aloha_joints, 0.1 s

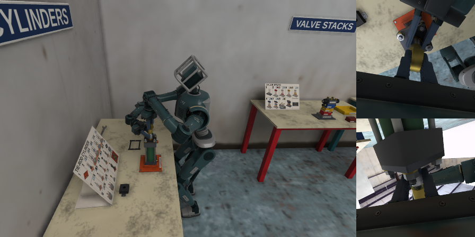R joints 85 -12 -94 51 -10 67 88, 360 269 236, -66 74 -16, -75 -67 0, 24. L joints 112 63 -79 115 113 -112 -162, 358 272 302, 0 0 -100, -64 -76 0, 18. Torso joints 351. Base. Camera 358 1361 967, -14 -86 -48, -99 13 5
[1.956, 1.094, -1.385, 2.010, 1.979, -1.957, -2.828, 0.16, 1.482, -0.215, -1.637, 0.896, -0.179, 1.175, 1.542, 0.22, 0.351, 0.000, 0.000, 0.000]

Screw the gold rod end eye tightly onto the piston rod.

[1.953, 1.097, -1.386, 2.014, 1.976, -1.953, -2.829, 0.49, 1.482, -0.216, -1.636, 0.893, -0.178, 1.178, 1.542, 0.15, 0.351, 0.000, 0.000, 0.000]
